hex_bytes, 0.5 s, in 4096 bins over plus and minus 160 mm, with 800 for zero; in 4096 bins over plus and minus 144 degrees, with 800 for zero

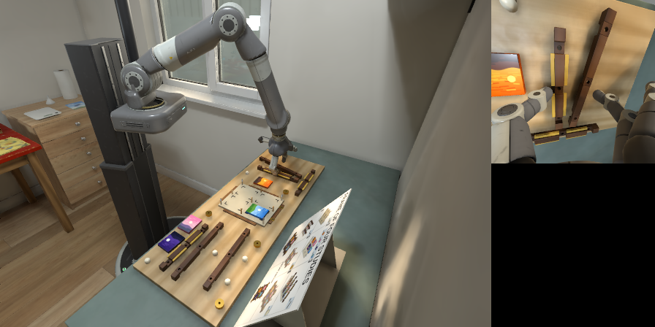R 172 664 1028, 12 97 21, 50 -24 83, 75, tips 0 -50 175, 30 124 157, 0 48 178, -30 125 157. Base. Camera 729, 0 54 84, 100 -1 0

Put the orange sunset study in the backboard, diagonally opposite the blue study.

7FF81E77E8007FE80796080084E7AC8008008008007AE79D800800800800800800
